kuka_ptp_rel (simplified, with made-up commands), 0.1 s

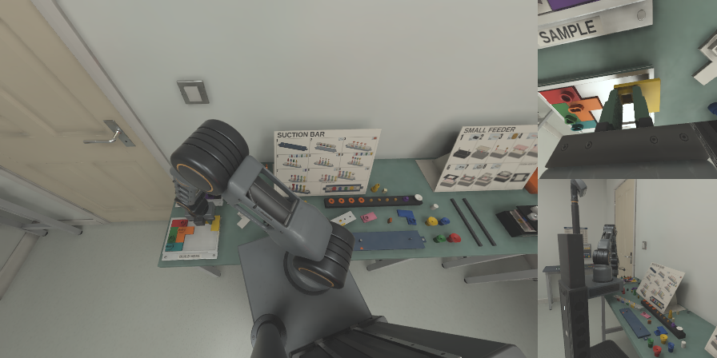R joints -46 44 112 0 25 61, 347 298 56, 0 0 -100, -26 -97 1, 19. Torso joints 571. Base. Camera 6 146 785, 52 -16 -84, -30 -95 0

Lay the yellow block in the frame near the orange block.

PTP_REL {A1 -0.24, A2 0.25, A3 -0.45, A4 0.00, A5 0.19, A6 0.25}
GRIP(0.0)
